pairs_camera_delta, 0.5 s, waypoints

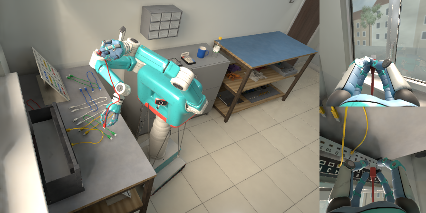R -302 94 1313, -44 89 5, 53 31 -79, 32, tips 0 -23 123, 23 0 123, 0 23 123, -23 0 124. L -234 -225 931, -46 29 -84, -39 -92 -10, 3, tips 0 1 120, 6 0 123, 0 -15 122, -16 0 122. Base. Camera 1164, 14 -74 -66

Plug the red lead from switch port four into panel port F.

R: position x=-3 y=+3 z=-8 rotation rx=+0.0 ry=+0.1 rz=+0.0 grip=-17 thumb thumb_x=+0 thumb_y=+10 thumb_z=+0 index index_x=-9 index_y=+0 index_z=+0 middle middle_x=+0 middle_y=-7 middle_z=+0 ring ring_x=+8 ring_y=+0 ring_z=+0 | L: position x=+0 y=+0 z=+0 grip=-3 thumb thumb_x=+0 thumb_y=-13 thumb_z=-9 index index_x=-27 index_y=+0 index_z=-22 middle middle_x=+0 middle_y=+24 middle_z=-16 ring ring_x=+26 ring_y=+0 ring_z=-17 | base forward=+0 left=+0 turn_left=+0.0
